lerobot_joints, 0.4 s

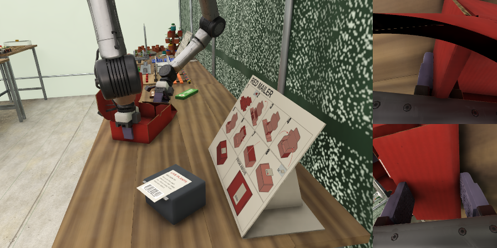R joints 15 47 -76 89 98 -39 -11, 226 -180 850, -23 68 -70, 22 -66 -72, 67. L joints -27 14 -37 103 -6 -74 59, 125 107 829, 0 0 -100, 33 -94 0, 9. Torso joints 605. Base. Camera -653 741 1277, 57 -72 -39, -80 -60 -4
{"right_j1.pos": 15.2, "right_j2.pos": 46.6, "right_j3.pos": -75.6, "right_j4.pos": 88.8, "right_j5.pos": 97.9, "right_j6.pos": -38.8, "right_j7.pos": -10.5, "right_grip.pos": 71, "left_j1.pos": -27.2, "left_j2.pos": 13.7, "left_j3.pos": -36.5, "left_j4.pos": 103.2, "left_j5.pos": -6.3, "left_j6.pos": -73.6, "left_j7.pos": 59.3, "left_grip.pos": 10, "t1.pos": 604.9, "forward.pos": 0.0, "left.pos": 0.0, "turn_left.pos": 0.0}

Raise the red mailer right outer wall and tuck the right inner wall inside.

{"right_j1.pos": 16.9, "right_j2.pos": 47.7, "right_j3.pos": -78.4, "right_j4.pos": 94.3, "right_j5.pos": 88.5, "right_j6.pos": -36.6, "right_j7.pos": 0.7, "right_grip.pos": 70, "left_j1.pos": -27.0, "left_j2.pos": 13.4, "left_j3.pos": -36.4, "left_j4.pos": 101.5, "left_j5.pos": -6.3, "left_j6.pos": -72.2, "left_j7.pos": 59.7, "left_grip.pos": 0, "t1.pos": 603.9, "forward.pos": 0.0, "left.pos": 0.0, "turn_left.pos": 0.0}
